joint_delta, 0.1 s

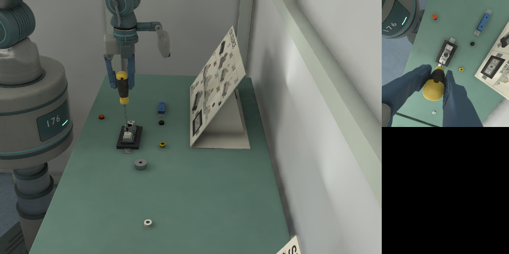R joints -9 13 130 0 37 65, 414 58 1034, 0 0 -100, 83 55 0, 31. Torso joints 246. Camera 1051 -894 1601, -35 77 -53, 90 43 3

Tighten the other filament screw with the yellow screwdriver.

R497494508502499222469
